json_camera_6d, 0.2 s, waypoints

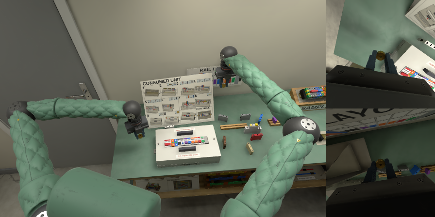R 364 -142 1188, 10 67 73, 99 -15 0, 25. L -124 147 1068, 9 68 73, 93 -32 17, 24. Camera 992, -10 -67 -73
{"right": {"position": [0.364, -0.142, 1.188], "rotation": [-0.114, -0.726, 0.678, 0.989, -0.151, 0.004], "gripper": 0.025}, "left": {"position": [-0.124, 0.147, 1.068], "rotation": [-0.348, -0.666, 0.660, 0.933, -0.315, 0.173], "gripper": 0.024}}

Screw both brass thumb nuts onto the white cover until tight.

{"right": {"position": [0.374, -0.115, 1.133], "rotation": [-0.113, -0.722, 0.682, 0.989, -0.148, 0.007], "gripper": 0.000}, "left": {"position": [-0.067, 0.159, 1.047], "rotation": [-0.478, -0.612, 0.630, 0.873, -0.410, 0.264], "gripper": 0.000}}
